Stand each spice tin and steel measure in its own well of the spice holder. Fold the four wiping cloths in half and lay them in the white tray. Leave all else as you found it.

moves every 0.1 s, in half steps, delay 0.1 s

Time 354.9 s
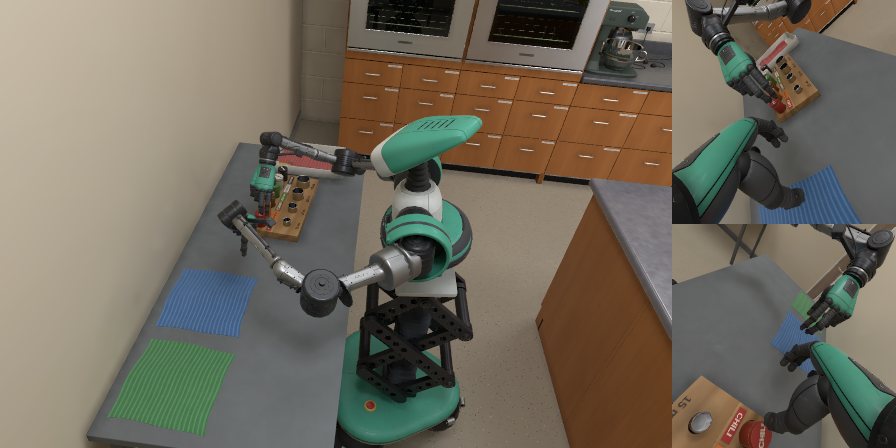C538 R456750598495600499488499401070t515505624i524589625m506589625r490540566l479539560e525741658 L446750547496600502487502401070t515496624i524411625m506411625r490460566l478461560e502719470

B500541500
B500536500
B500529500
B500523499
B500516500
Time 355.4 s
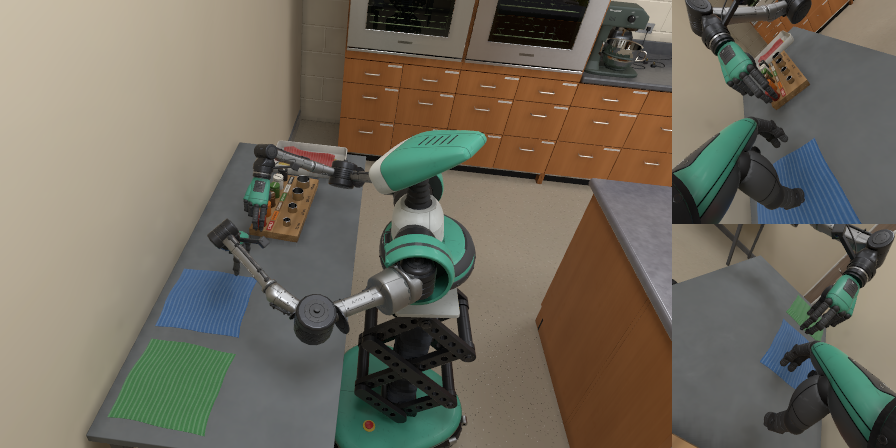C538 R454750579495600500487499401070t515505624i524589625m506589625r490540566l479539560e522741637 L444750528496600502487502401070t515496624i524411625m506411625r490460566l478461560e499719449

B500509500
hold
hold
hold
hold
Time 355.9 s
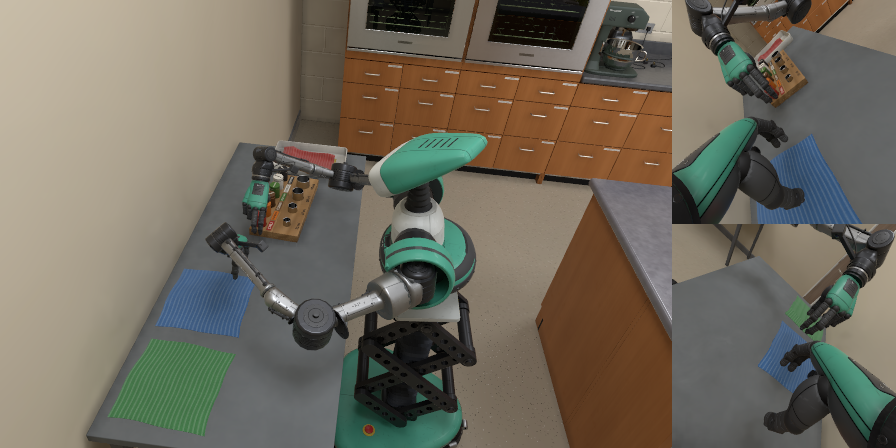C538 R454750576495600499487499401070t515505624i524589625m506589625r490540566l479539560e522741633 L444750526496600502487501401070t515496624i524411625m506411625r490460566l478461560e498719445

hold
hold
hold
hold
L500514500
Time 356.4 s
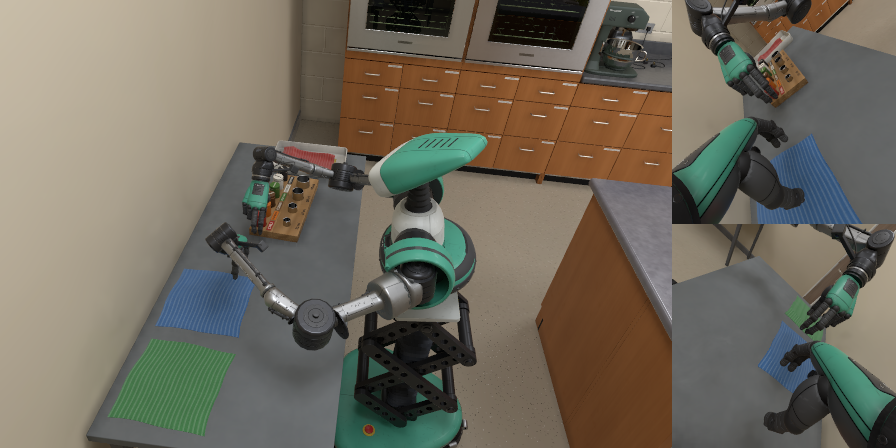C538 R454750576495600499487499401070t515505624i524589625m506589625r490540566l479539560e522741633 L443750525496600502487501401070t515496624i524411625m506411625r490460566l478461560e498719445

L498530497
L496546495
L494554495
L494560495500498500500
L494560495
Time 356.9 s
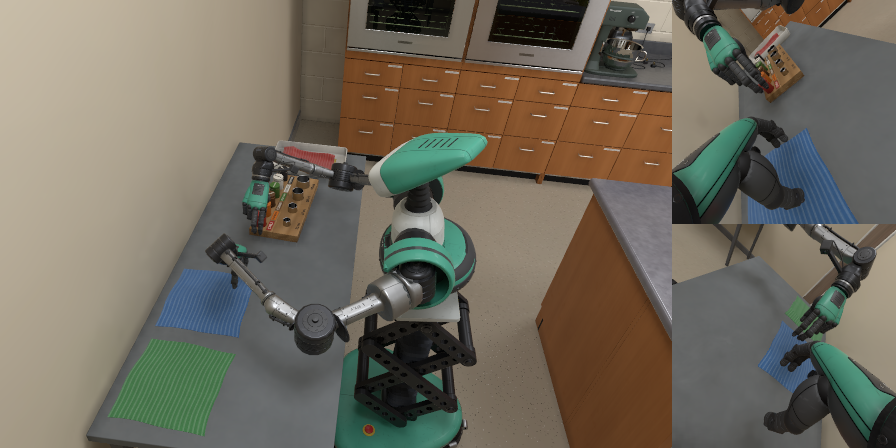C538 R454750576495600499487499401070t515505624i524589625m506589625r490540566l479539560e522741633 L442761524496600502487501401070t515496624i524411625m506411625r490460566l478461560e499723444

L494560495
L495558496e503516500
L496560498
L498558497
L499554498
